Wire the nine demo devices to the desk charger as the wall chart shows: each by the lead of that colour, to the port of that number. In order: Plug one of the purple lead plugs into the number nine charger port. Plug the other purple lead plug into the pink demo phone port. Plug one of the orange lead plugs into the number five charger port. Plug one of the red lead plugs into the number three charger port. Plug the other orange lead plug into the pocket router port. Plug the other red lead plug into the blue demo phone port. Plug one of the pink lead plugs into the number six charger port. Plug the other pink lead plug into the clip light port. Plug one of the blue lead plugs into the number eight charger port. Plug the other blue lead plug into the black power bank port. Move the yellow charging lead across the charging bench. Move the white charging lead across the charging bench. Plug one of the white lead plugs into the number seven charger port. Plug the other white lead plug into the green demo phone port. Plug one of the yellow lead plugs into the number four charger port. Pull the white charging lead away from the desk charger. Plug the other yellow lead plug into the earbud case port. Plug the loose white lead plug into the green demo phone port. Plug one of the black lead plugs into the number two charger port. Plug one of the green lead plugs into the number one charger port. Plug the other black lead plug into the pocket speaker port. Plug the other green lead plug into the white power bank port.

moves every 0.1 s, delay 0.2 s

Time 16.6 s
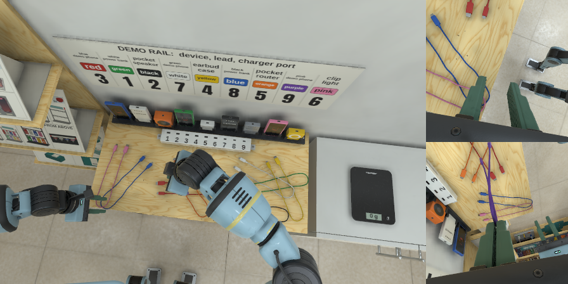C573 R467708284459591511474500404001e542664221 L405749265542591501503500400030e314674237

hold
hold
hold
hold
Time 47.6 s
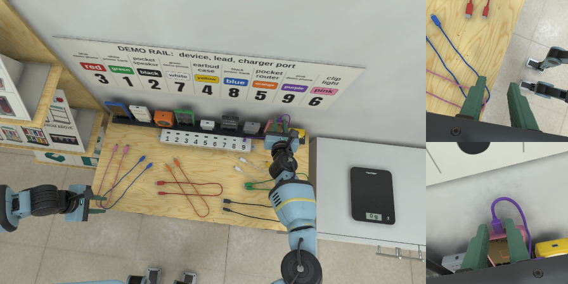C573 R561740340512541590599500487023e556694216 L405749266542591501503500400030e314675237

R481492450496517518500
R475497455494521522508
R469502459494523524500
R465505462494524525500
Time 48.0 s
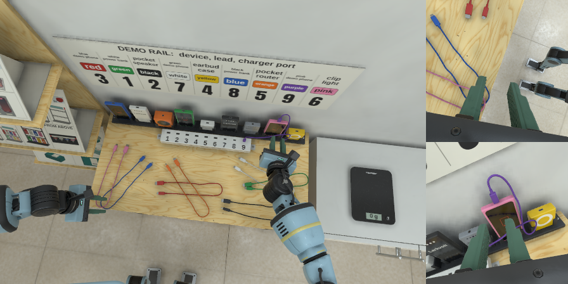C573 R554736317520548585593519468026e568692198 L405749265542591501503500400030e314675237

R460509471493524525500e493496513
R454512482493524525500
R451515494494524524500
R449518501494523524500
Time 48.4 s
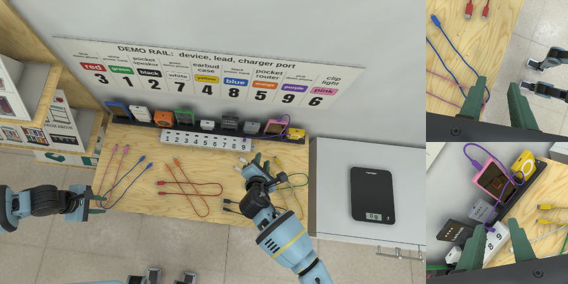C573 R540738304526562574567543440031e568692199 L405749265542591501503500400030e314675237

R449518504494523524500
R450517505494523524500e471506534
R450517505494523524500e471507531
R449516505494523524500e471512527
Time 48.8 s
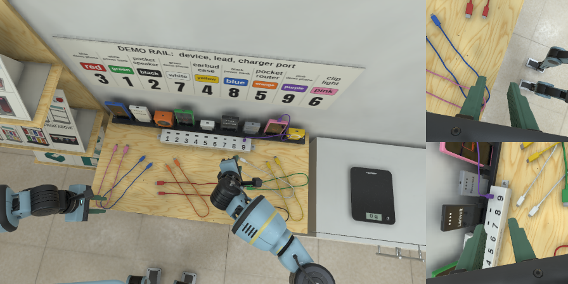C573 R518745303524577559523555419031e558694214 L405749266542591501503500400030e314675237

R449517505494523525500e472516523
R449515506495524525500e473515520
R449517505494523524500
R449516506495523524500
